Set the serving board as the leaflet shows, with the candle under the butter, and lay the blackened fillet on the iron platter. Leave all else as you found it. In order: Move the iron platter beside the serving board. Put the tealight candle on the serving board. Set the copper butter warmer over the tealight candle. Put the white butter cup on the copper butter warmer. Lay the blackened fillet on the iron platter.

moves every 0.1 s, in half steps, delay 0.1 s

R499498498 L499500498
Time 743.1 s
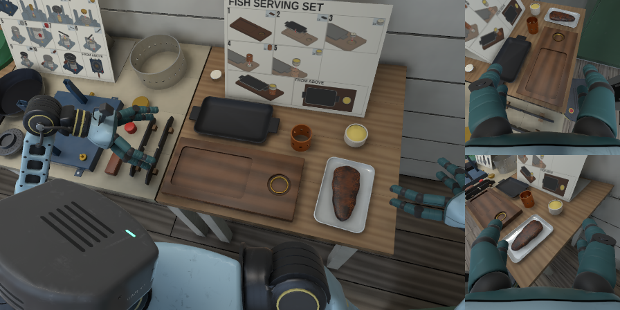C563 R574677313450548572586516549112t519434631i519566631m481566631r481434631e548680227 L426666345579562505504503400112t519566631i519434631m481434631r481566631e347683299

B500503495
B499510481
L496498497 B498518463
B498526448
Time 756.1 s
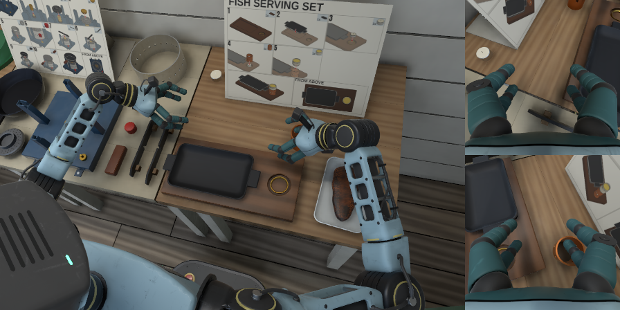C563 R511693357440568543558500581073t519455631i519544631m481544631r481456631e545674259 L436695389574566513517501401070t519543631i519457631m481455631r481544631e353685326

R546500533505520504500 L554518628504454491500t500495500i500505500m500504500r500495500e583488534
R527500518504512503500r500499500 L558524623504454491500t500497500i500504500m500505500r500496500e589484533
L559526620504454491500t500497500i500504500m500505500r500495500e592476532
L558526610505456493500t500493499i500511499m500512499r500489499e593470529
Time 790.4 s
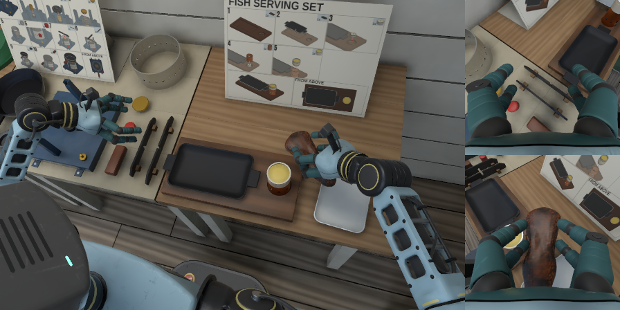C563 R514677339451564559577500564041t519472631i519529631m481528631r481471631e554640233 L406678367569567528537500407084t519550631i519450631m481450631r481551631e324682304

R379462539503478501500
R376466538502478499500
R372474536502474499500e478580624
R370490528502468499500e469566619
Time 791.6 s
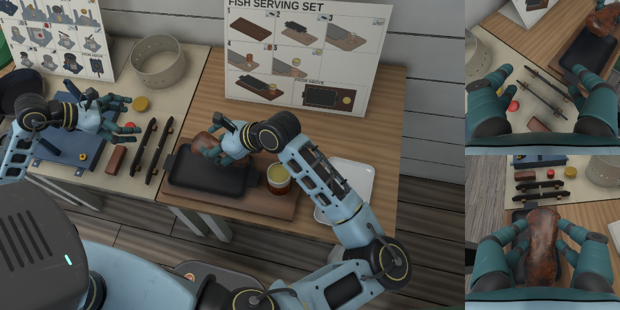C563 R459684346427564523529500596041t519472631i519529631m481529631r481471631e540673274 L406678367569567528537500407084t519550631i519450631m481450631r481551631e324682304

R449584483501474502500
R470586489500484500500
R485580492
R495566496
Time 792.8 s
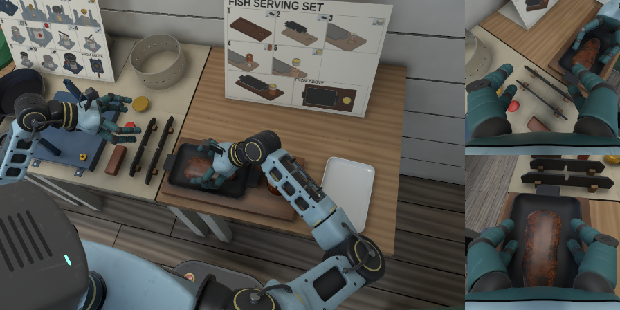C563 R451706343424564511514500599081t519451631i519548631m481549631r481451631e534681274 L406678367569567528537500407084t519550631i519450631m481450631r481551631e324682304

hold
R501496497
R501478497
R507456496t500496500i500505500m500505500r500496500
R526432494
R551416490m500504500
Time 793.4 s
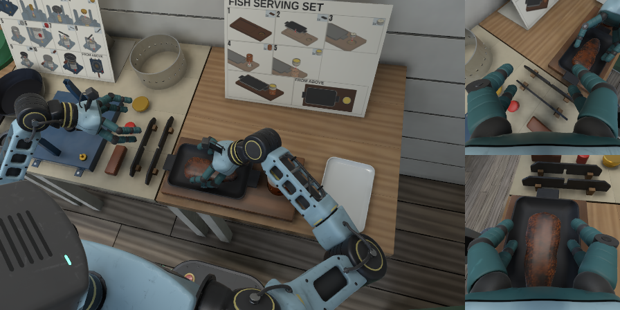C563 R452701343424564511515500599086t519449631i519551631m481551631r481449631e536679274 L406678367569567528537500407084t519550631i519450631m481450631r481551631e324682304

R572408488e543452483
R587406485
R594406486
R597406484
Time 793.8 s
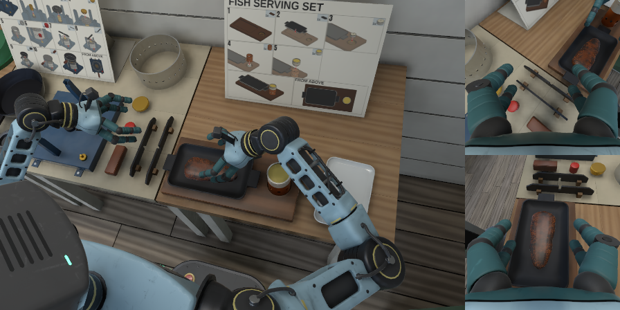C563 R464686341424564512515499599089t519447631i519553631m481553631r481447631e542672271 L406678367569567528537500407084t519550631i519450631m481450631r481551631e324682304

R597406484
R595408483
R588414484
R578424485
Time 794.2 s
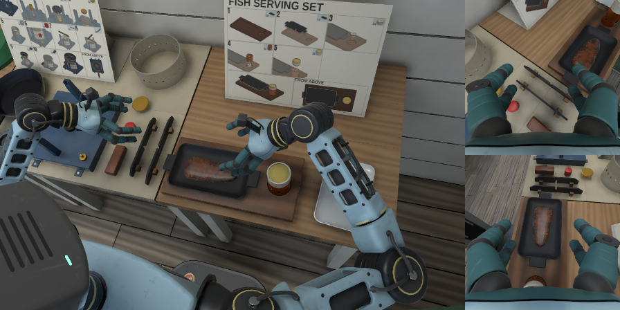C563 R479672339424564512515500599089t519447631i519553631m481553631r481447631e547665266 L406678367569567528537500407084t519550631i519450631m481450631r481551631e324682304

R562440489
R545456491
R527474495
hold
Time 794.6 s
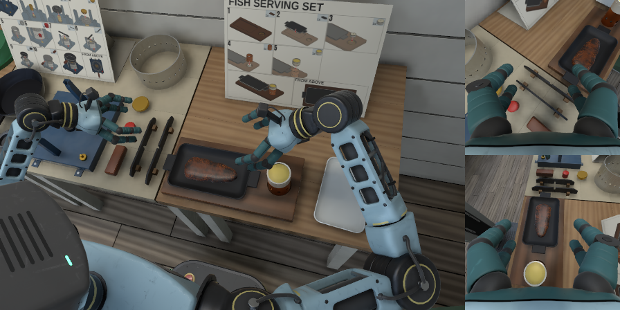C563 R487664337424564511515500599089t519447631i519553631m481553631r481447631e549661265 L406678367569567528537500407084t519550631i519450631m481450631r481551631e324682304

hold
hold
hold
hold
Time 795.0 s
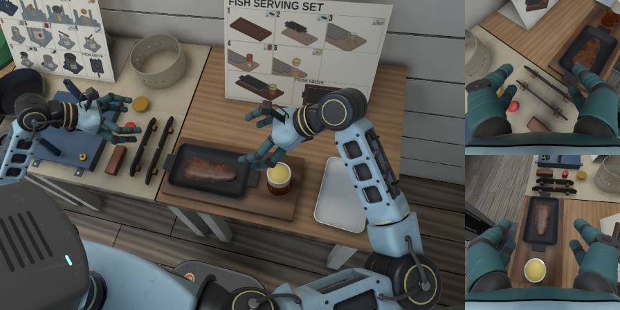C563 R488664337424564511514500599089t519447631i519553631m481553631r481447631e549661265 L406678367569567528537500407084t519550631i519450631m481450631r481551631e324682304

hold
hold
hold
hold
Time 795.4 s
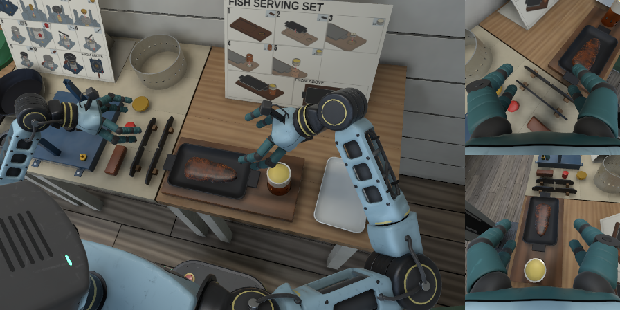C563 R488664337424564511514500599089t519447631i519553631m481553631r481447631e549661265 L406678367569567528537500407084t519550631i519450631m481450631r481551631e324682304

hold
hold
hold
hold
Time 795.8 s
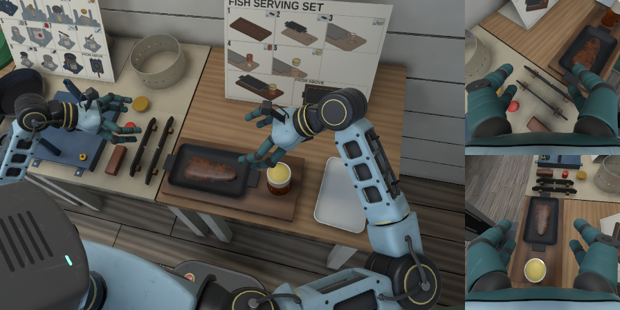C563 R488664337424564511514500599089t519447631i519553631m481553631r481447631e549661265 L406678367569567528537500407084t519550631i519450631m481450631r481551631e324682304

done
